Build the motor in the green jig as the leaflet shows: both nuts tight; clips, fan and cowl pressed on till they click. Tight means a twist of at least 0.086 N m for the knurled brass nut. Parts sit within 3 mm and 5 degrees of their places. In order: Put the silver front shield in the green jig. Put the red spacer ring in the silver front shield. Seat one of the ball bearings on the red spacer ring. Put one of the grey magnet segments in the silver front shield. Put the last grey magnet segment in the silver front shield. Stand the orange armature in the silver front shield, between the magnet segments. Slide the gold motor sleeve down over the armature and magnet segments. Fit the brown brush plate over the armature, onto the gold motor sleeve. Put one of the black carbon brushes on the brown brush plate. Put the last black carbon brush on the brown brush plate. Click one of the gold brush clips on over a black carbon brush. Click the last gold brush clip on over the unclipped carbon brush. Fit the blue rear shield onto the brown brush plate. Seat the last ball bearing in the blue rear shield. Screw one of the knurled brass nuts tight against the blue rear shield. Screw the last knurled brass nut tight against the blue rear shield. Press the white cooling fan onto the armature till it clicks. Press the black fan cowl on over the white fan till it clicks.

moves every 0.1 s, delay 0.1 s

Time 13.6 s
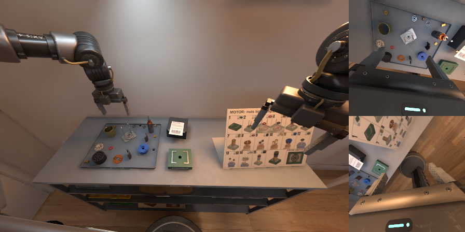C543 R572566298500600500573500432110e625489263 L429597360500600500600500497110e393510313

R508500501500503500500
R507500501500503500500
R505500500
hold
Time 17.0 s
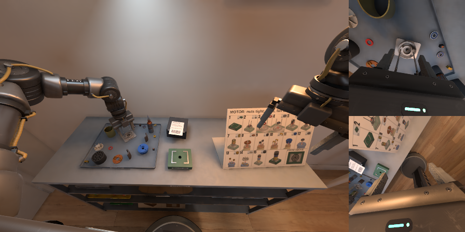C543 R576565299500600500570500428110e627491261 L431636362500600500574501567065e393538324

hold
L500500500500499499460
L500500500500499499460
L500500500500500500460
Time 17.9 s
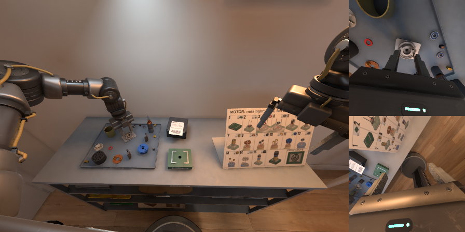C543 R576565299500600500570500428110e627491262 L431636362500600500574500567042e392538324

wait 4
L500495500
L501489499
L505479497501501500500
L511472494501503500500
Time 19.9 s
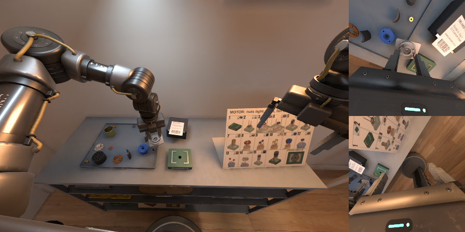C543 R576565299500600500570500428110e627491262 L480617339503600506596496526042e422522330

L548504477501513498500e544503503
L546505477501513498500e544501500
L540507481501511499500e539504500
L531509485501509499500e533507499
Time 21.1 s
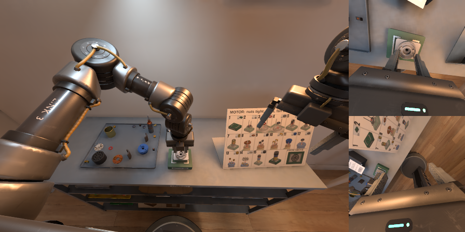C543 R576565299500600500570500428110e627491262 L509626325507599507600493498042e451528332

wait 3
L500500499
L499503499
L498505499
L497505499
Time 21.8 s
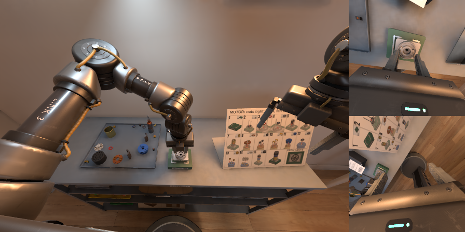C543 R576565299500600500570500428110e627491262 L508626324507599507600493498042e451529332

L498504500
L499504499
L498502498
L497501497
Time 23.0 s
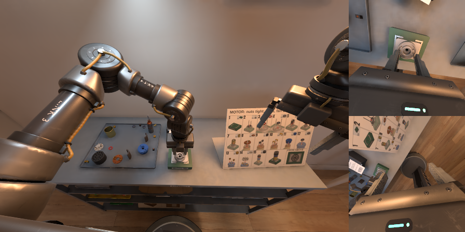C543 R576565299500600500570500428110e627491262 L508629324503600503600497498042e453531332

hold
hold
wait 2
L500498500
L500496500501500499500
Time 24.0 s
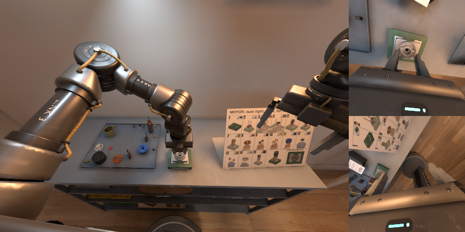C543 R576565299500600500570500428110e627491262 L508628324507600506600493498042e450530332

L498501497
L498501497499500501500
L500501499497500502500
L501502501496500504500
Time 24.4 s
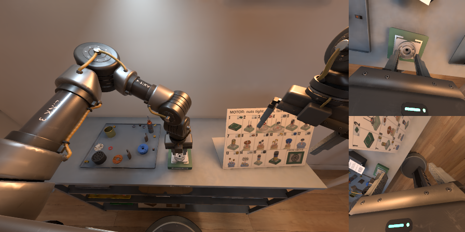C543 R576566299500600500570500428110e627491261 L507628324507600506600493498042e450531332

L502503502495500505500
L501503501496500504500
L501503501
hold
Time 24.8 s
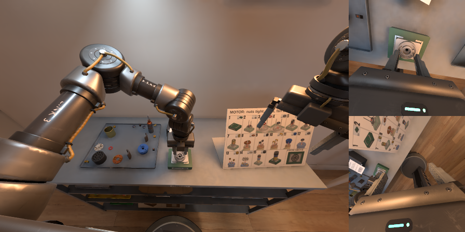C543 R576566299500600500570500428110e627491262 L508629324501600499600499498042e453532332

hold
hold
hold
L500502500
L500499500
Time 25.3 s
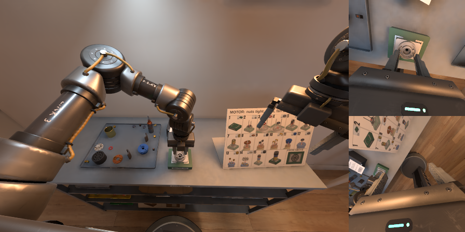C543 R576566299500600500570500428110e627491262 L508629324501600499600499498042e454532332

L500497500502500499500
L500495500505500496500
L500494500507500493500
L499497500
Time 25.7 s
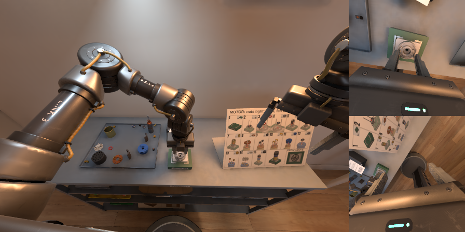C543 R576566299500600500570500428110e627491261 L508628324504600504600496498042e452531332

L499501500502500498500
L499503499
L498501497
L498501498498500502500
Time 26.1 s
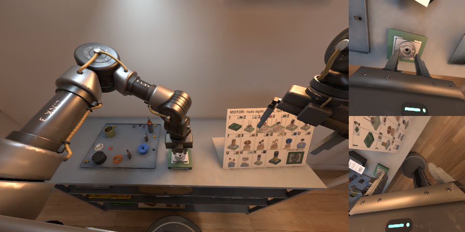C543 R576565299500600500570500428110e627491261 L508628324508599507600493498042e450531333

L500501500496500504500
L501502501495500505500
L502503502496500505500
L501503502
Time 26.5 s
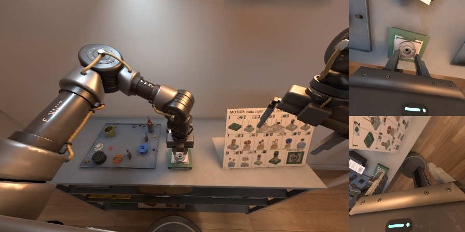C543 R576565299500600500570500428110e627491262 L508629324502600501600498498042e452532332

L501503501500500501500
L500503501
hold
hold
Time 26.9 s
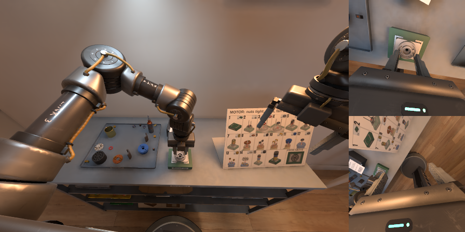C542 R576565299500600500570500428110e627491262 L508629325501600499600499497042e454532332

L500502501
L500500501
L500498500
L500496499503500497500
L500494498505500494500
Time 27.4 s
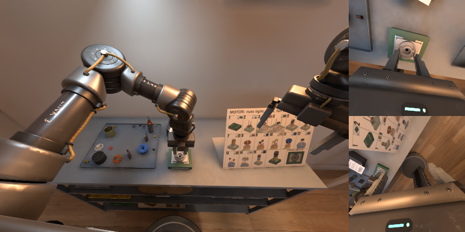C543 R576565299500600500570500428110e627491262 L508629324500600500600500498042e454532332

L499495497506500494500
L499499498503500496500
L499502499
L498502499500500500500
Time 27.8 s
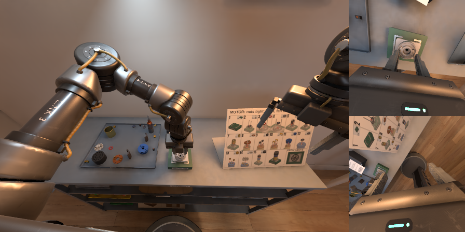C543 R576565299500600500570500428110e627491262 L508628324507599507600493497042e451531333

L497501498500500501500
L499501499498500502500
L501502499496500504500
L501503500495500505500
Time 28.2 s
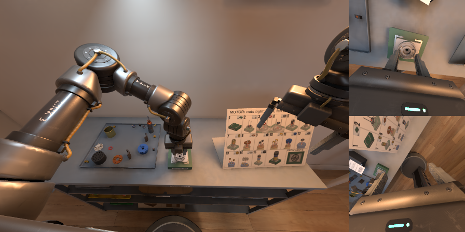C543 R576566299500600500570500428110e627491261 L507629324507600506600494498042e450531333

L501503500495500505500
L501503500
L501504500
hold
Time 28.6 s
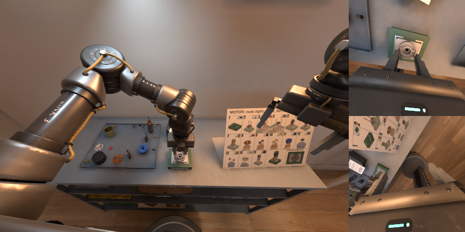C543 R576566299500600500570500428110e627491262 L508629324501600500600499498042e453532332

hold
L500500499
hold
hold
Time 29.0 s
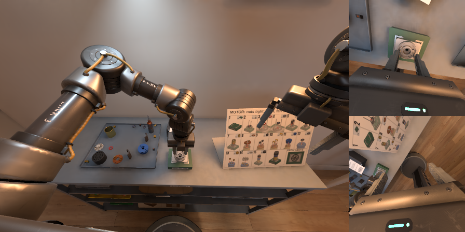C543 R576566299500600500570500428110e627491262 L508629324501600500600499498042e454532332

hold
hold
hold
hold
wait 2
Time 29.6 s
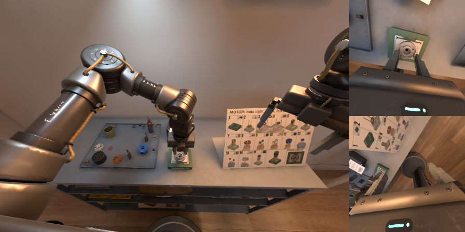C543 R576565299500600500570500428110e627491262 L508629324500600500600500498042e454532332

L501501499
hold
L501502499
L501503499
L500504499
hold
L500500500
L501500499
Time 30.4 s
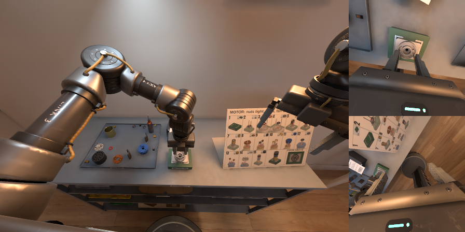C543 R576566299500600500570500428110e627491262 L508629324501600500600499498042e454532332

hold
hold
hold
hold
hold
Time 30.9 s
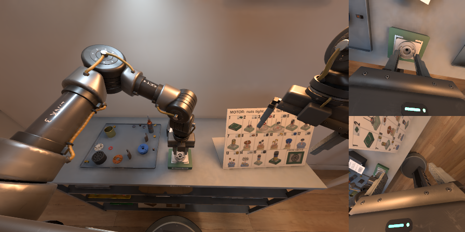C543 R576565299500600500570500428110e627491261 L508629324500600500600500498042e454532332

hold
L500500500
hold
L500500501
hold
L500500501500499500500
hold
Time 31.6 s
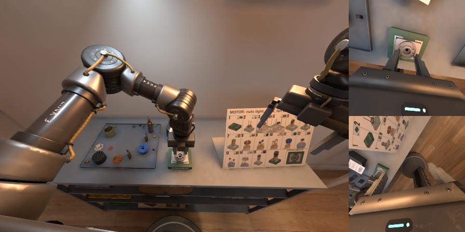C543 R576565299500600500570500428110e627491262 L508629324500600500600500498042e454532332

L500501500
L500502499
L500502499
hold
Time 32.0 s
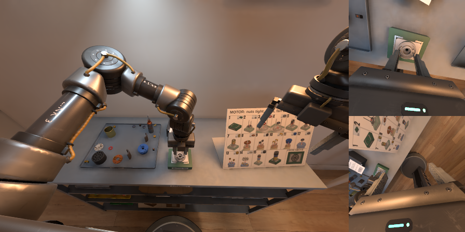C543 R576565299500600500570500428110e627491262 L508630324500600500600500498042e454533332

hold
L500500500500500500513
hold
hold
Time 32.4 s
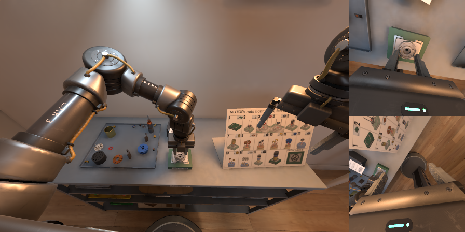C543 R576565299500600500570500428110e627491262 L508630324500600500600500498042e454533332

hold
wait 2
L500495500
L500488500
L500476500
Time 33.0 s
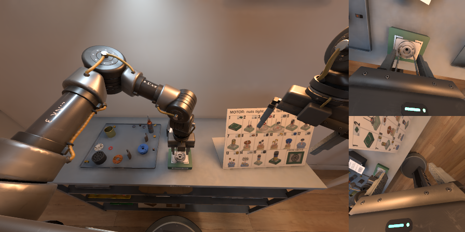C543 R576565299500600500570500428110e627491262 L508629324500600500600500498055e454533332

L500466500
L500461500
L498462500
L488471502502502500500
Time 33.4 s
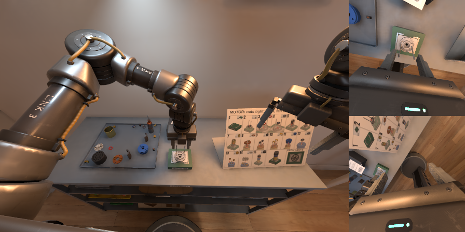C543 R576566299500600500570500428110e627491262 L508617324501600500600499498055e452524330

L477484505504504500500
L462495508507506500500e467488498
L452503510509507500479e458493499
L446507510510507499500e452499499
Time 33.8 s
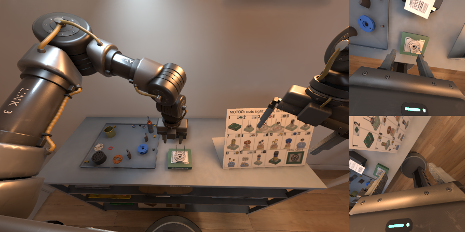C543 R576566299500600500570500428110e627491262 L497609327501600508600500492055e442517328

L445510510510508499500e449505499
L446512510510508499500e447510498
L446514510509508499500e444514495
L446515511509508498500e440519490
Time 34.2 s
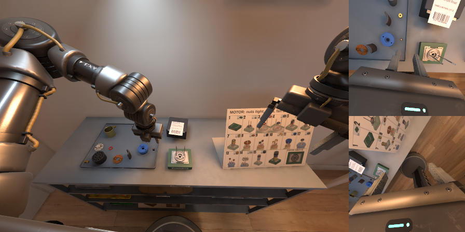C543 R576566299500600500570500428110e627491262 L474614331505598522598500481034e421518328

L446515511510508498500e435524486
L447516510510507497500e432527478
L447516509510507497500e427533469
L448517509510507497500
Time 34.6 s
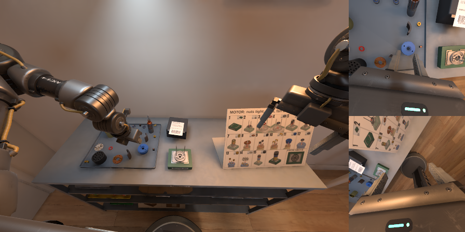C543 R576566299500600500570500428110e627491262 L452620336511593534595499470034e394528322

L449517510509508497500
L449519510509508497500
L449519509509508496500
L452519508509507496500
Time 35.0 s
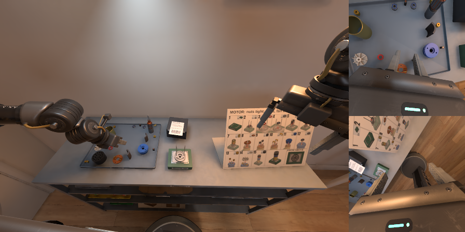C543 R576565299500600500570500428110e627491261 L431628340520588544591500459034e363545300

L456518508509506496500
L467515507507505497500
L477513505505504498500
L488509503
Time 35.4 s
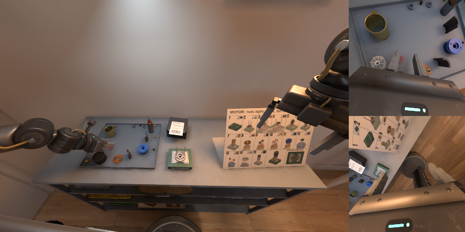C543 R576565299500600500570500428110e627491262 L414635343527582551588500452034e348556274

L495505501501501499500
L499502501
hold
hold
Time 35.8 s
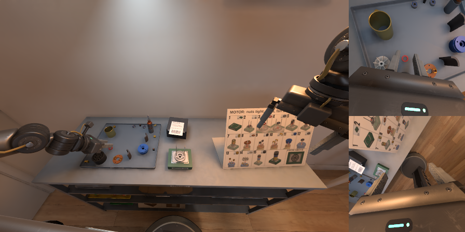C543 R576566299500600500570500428110e627491262 L411637343529580552587500451034e346558270

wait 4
L501502500
L501505500
L500511500
L500515500
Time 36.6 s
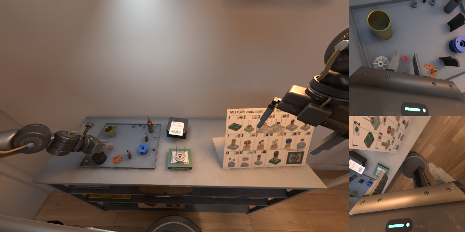C543 R576566299500600500570500428110e627491262 L412638343529581552587500451034e346558271

L499516500
L499513500
L500509500
L500505500
